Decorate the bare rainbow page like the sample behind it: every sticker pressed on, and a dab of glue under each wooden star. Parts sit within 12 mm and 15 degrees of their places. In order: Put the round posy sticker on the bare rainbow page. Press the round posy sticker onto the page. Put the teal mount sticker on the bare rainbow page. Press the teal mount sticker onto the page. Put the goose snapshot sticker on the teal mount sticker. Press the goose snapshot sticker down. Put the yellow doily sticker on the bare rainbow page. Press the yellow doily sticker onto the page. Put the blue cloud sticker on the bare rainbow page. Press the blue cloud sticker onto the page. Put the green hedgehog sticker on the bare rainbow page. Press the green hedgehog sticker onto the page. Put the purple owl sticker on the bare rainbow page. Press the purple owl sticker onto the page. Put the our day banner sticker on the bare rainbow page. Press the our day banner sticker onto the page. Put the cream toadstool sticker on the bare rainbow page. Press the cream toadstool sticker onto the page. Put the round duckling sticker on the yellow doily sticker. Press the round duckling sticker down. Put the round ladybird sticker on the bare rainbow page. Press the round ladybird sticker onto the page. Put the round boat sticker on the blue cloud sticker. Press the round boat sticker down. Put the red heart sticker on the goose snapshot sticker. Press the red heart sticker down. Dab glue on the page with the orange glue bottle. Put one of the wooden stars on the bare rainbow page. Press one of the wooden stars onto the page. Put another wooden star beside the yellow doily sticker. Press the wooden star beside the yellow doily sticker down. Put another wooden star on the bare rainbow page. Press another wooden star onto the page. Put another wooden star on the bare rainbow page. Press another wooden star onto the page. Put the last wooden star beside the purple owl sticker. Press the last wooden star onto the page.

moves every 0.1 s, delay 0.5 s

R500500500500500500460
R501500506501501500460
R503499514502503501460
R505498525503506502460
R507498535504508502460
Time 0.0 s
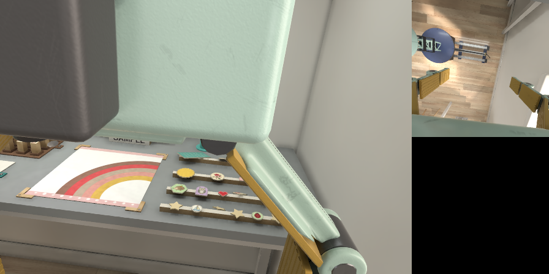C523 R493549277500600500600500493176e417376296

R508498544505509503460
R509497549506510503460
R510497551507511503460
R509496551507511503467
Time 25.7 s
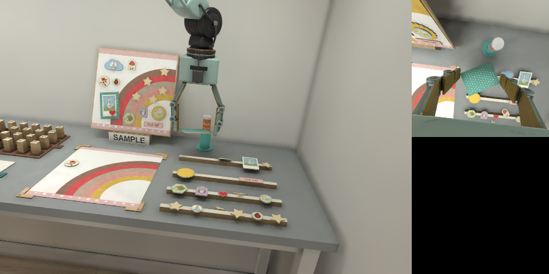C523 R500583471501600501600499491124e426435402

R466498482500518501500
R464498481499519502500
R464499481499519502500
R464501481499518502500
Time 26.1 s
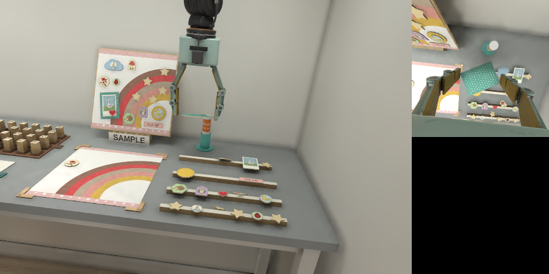C523 R497572469501600500599499483124e421428398

R464504482499518502500
R464506482499519502500
R465508482499519502500
R466511482499519502500
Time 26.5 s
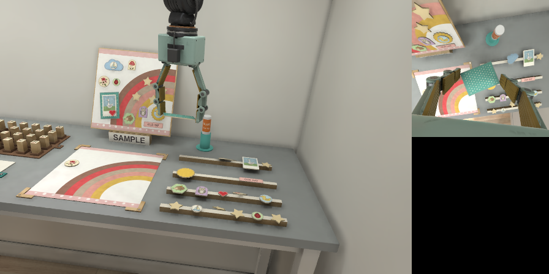C523 R483572461502600501590499456124e411418392

R467513483499519501500
R467514483500518501500
R466513483500518501500
R467513483500519502500
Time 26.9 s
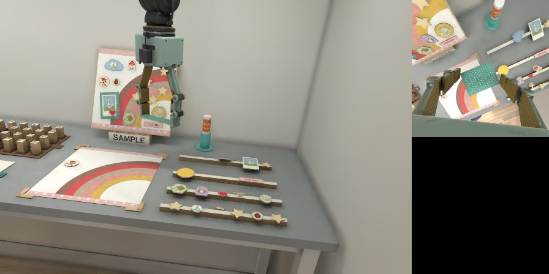C523 R467574452501600501574499432124e403410388

R467514483499519502500
R467514483499518501500
R466514483499518501500
R466514483500519501500
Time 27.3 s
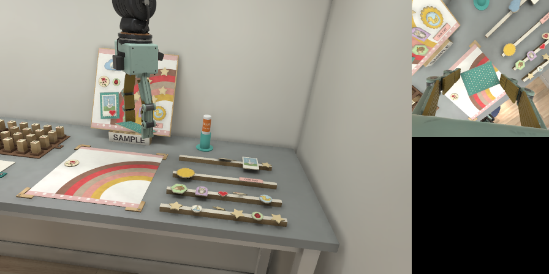C523 R453580444502600501551500414124e397406386

R467514483500519502500
R467514483500518502500
R468515483499518501500
R469518484499519501500
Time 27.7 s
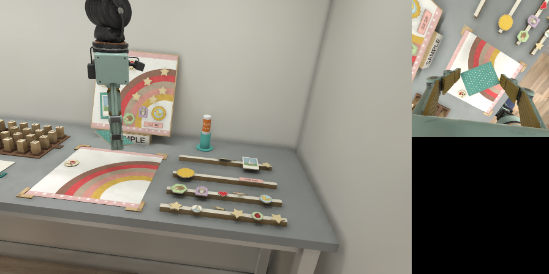C523 R438586436502600501524500403124e392404385

R471521485499518501500
R477524488500517502500
R484524492500516502500
R492520496500514501500
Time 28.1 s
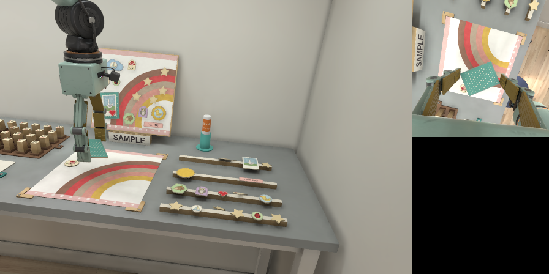C523 R424592428501600501495501400124e389403386

R497515498500511501500
R499507499500506501500
R500502500
hold
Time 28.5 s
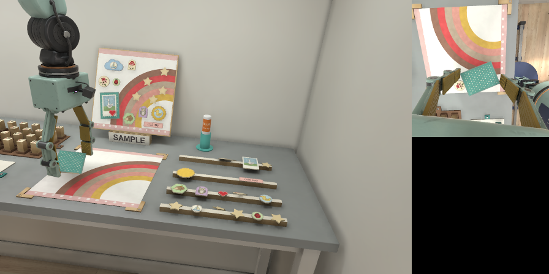C523 R412602422501600501468501405124e390406392

hold
R499505500
R499509501
R499510502
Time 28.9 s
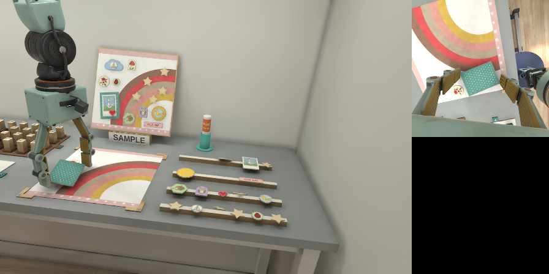C523 R411607421500600500455500411124e392409395

R499507501
R499505500
R499503500500500500510
R499501500500500500508
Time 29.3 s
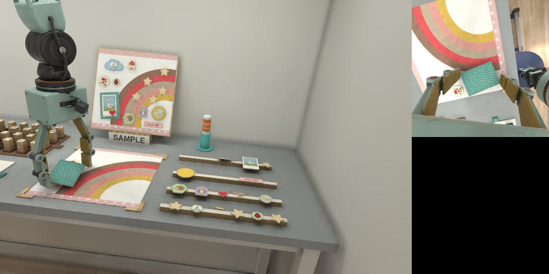C523 R411609421500600500455500411124e393411397

hold
hold
hold
hold
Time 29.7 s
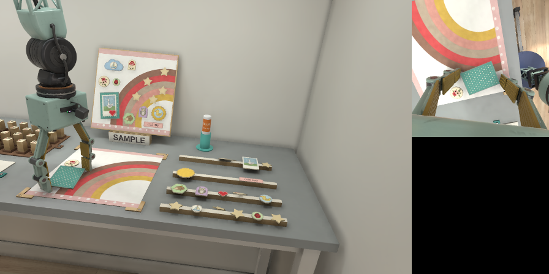C523 R410612422500600500455500411124e394412399

R500494500
R500489500500500500462
R500491500
hold
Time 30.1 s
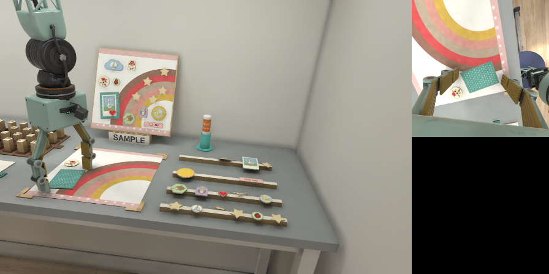C523 R410612422500600500455500411132e394412399

hold
hold
hold
R500501500
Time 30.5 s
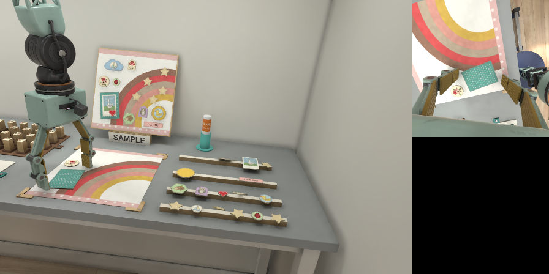C523 R410609422500600500455500411125e392410397

R500505500
R500509500
R500507500
R500507500
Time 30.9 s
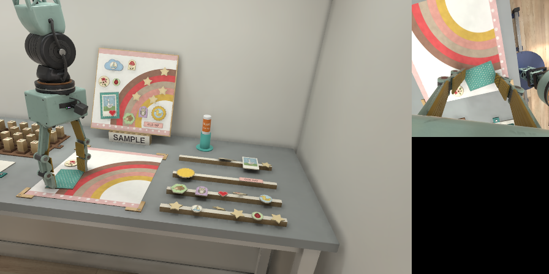C523 R410609422500600500455500411094e392410397

hold
R500507500500500500497
hold
hold
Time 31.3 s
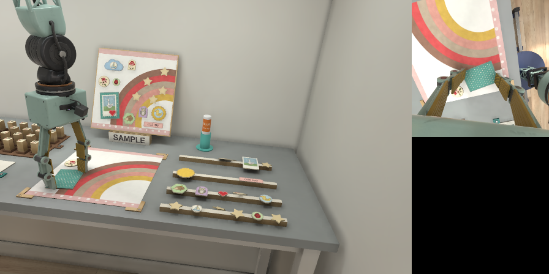C523 R410610422500600500455500411095e393411398

R500500500
hold
hold
hold
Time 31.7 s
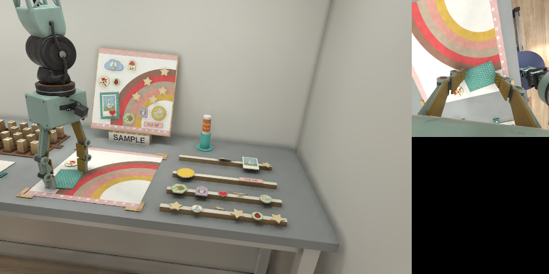C523 R410610422500600500455500411095e393411398

hold
R500500500
hold
hold
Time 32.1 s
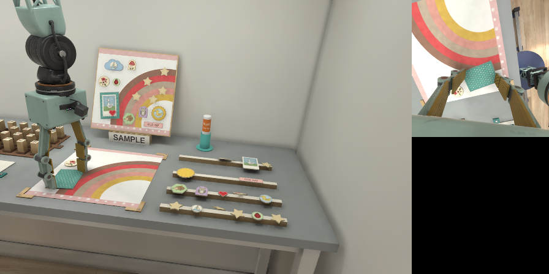C523 R410610422500600500455500411094e393411397

hold
R500500500500500500519
hold
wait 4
R500499500
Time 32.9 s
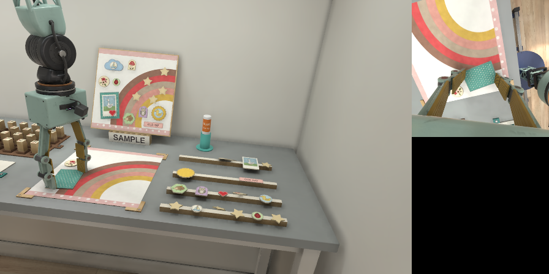C523 R410610422500600500455500411099e393411397

R500494500
R501487500
R504477501500499500500
R510471502500498500500
R524472506500497500500
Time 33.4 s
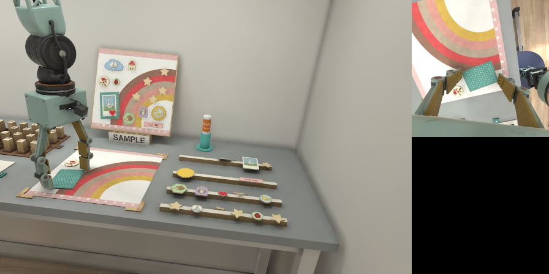C523 R410609422500600500455500411112e393411397

R539478510499497500483
R548489512499497500500
R551496512500496500500
R552501513500496499500
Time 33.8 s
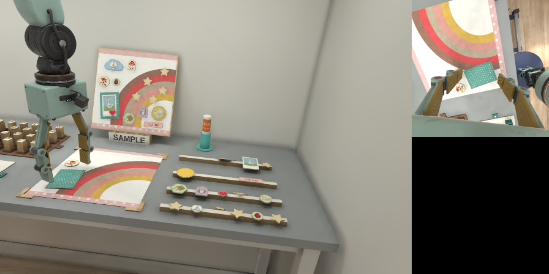C523 R412600422500600501456501410112e388404390

R552501513500497499500
R551501512500497498500
R553501512500496498500
R552501512501496498500
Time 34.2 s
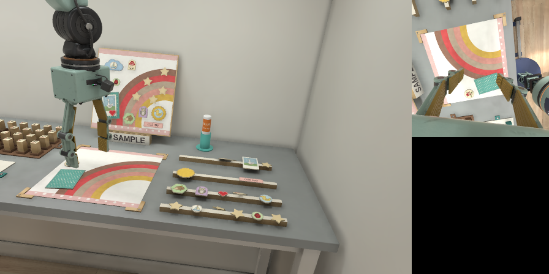C523 R431594428499600500462500408096e395405386

R552501513501496498500
R551501512501497498500
R551501513501497497500
R552501513501496497500
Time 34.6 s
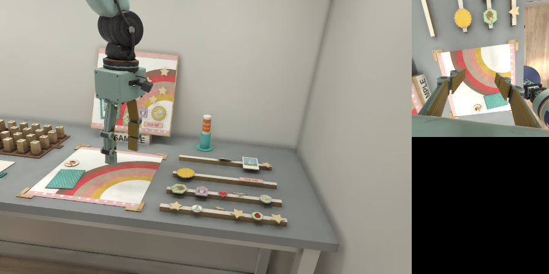C523 R453594434498600499467499406095e407412387

R552501513500496498500
R552501512500497498500
R552501513501497498500
R551501513501496498500
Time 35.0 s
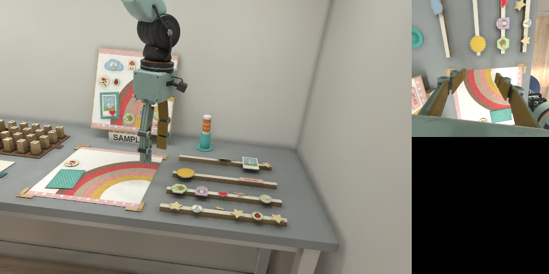C523 R476594440498600500472499404095e418421389

R551502513501496497500
R551502513501496497500
R551501513501497498500
R552502513501497498500
